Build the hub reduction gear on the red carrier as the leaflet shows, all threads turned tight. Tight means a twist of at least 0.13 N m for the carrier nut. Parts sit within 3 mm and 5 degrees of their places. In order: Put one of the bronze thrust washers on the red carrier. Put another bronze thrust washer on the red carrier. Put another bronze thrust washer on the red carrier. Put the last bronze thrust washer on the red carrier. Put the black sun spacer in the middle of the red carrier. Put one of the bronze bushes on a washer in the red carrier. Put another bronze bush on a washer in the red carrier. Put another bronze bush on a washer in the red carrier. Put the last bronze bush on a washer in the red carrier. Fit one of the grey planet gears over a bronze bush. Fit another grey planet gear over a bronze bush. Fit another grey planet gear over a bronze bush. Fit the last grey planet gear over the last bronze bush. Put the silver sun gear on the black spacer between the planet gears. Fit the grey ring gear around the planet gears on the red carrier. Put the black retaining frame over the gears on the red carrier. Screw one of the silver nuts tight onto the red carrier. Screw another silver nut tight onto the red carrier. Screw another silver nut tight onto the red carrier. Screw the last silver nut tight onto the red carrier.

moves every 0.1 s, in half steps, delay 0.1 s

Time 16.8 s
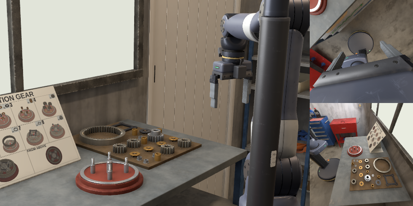C514 R558589602500600500586500551110e570516520

hold
B501498501
B505492504
R501500501 B509484508
B514476513
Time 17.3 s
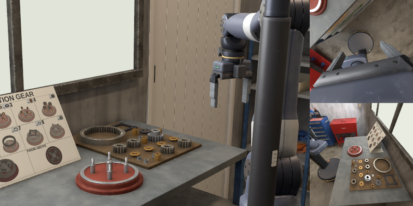C514 R558589605501600500585500552110e572516524

B518469516
B522462519
B526456523
B529451526
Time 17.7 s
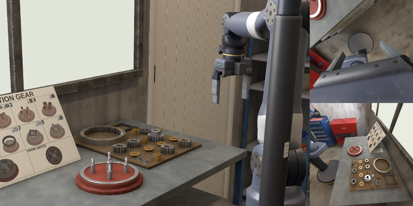C514 R561589620500600500582500557110e580516540

B531448528
B534444530
B535443530
B535442530
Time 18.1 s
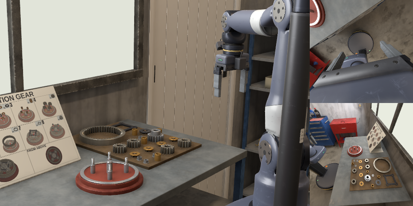C514 R564589644500600500577500564110e589516565

B536442531
B535442531
B533445530
B531449528
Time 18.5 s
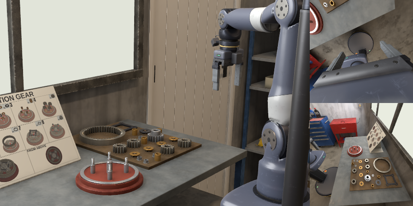C514 R565589668500600500570500571110e597516592

B529452526
B526456522
B522462519
B518469517
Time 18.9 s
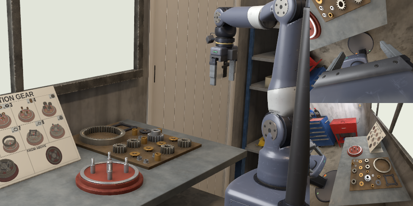C514 R564589687500600500565500576110e601516613

B514477513
B509484508
B505492504
hold
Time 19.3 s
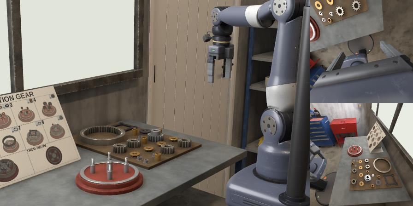C514 R563589694500600500563500578110e602516622

hold
hold
hold
R499502501500500500460
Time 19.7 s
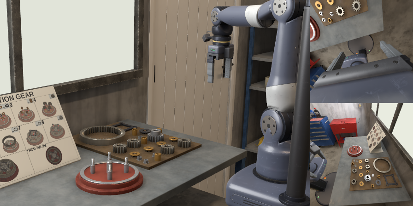C514 R562589694500600500563500578110e602516621

R489514506500500500460
R474528514500500500460
R456546522500500500460
R444560530500500500464
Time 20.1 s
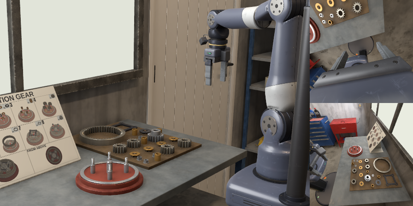C514 R557595696501600500563500578082e599516627

R438566533
R435568533
R435568533501498501500
R437568532
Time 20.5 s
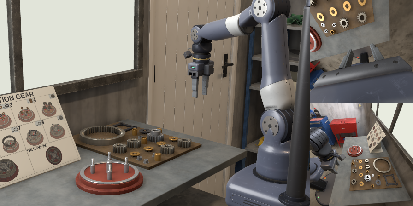C514 R543610704501600500562499578055e588520641

R438568533
R435568533
R435568533
R437568532500498503500
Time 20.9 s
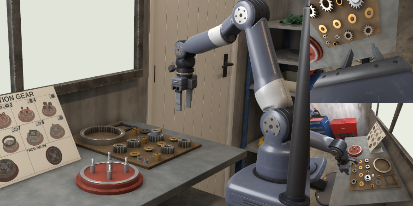C514 R528625711501600500562499578055e575527654

R438568533
R439568532
R448572526
R460572521
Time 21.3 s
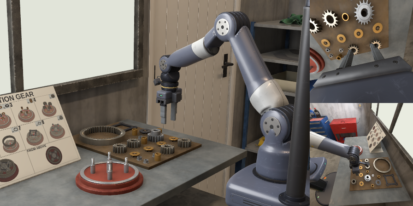C514 R515641718500600500561500579055e563539665

R479556511
R495538503
R501516499
hold
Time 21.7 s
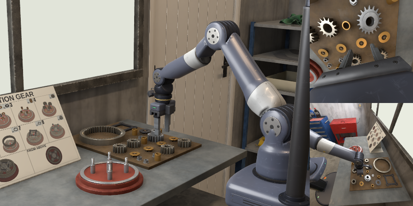C514 R512650720500600500561500579055e559544668

hold
hold
R503498500
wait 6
R503498497
hold
hold
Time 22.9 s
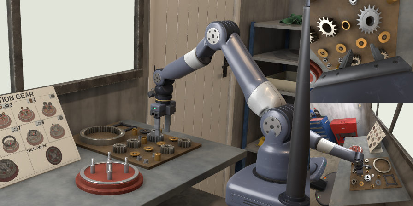C514 R512650719500600500561500579055e559544668

hold
R500514503
R499528504
R500538503499498499500
R501538501
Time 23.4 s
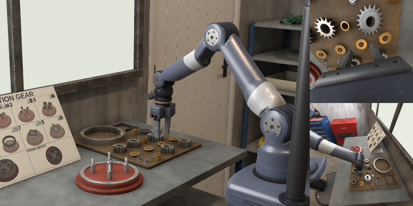C514 R512655720500600500561500579055e557547670

R501532499
R501520499
hold
hold
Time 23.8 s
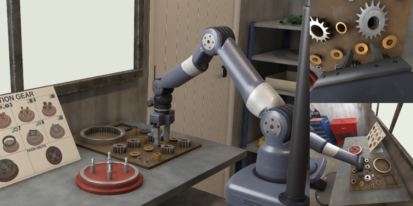C514 R512661720501600499561500580055e555550672

R501498499501500501460
R501498499501500501460
R503498500500500500460
R503498500500500500460
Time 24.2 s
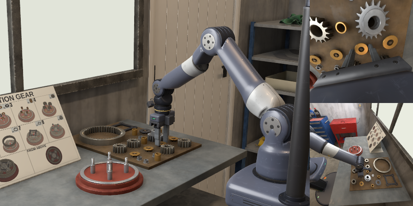C514 R512661720500600500561500580039e556549672

hold
hold
R500480497
R497462492
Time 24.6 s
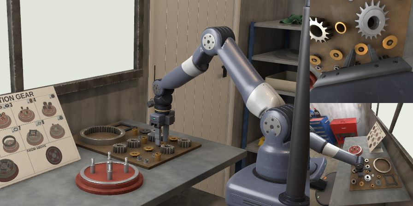C514 R512660720500600500561500580039e556549671

R490456467500492500500
R478458437500486500500
R470468417500480500500
R466476406499478499500
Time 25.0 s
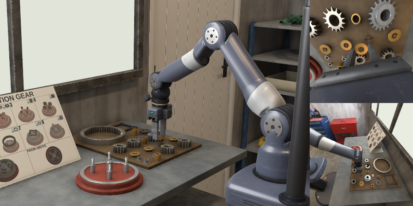C514 R507651708500600500553500585039e556542663

R465480401499478499500
R463480400500478500500
R463480403500476500500
R465480401499476501500
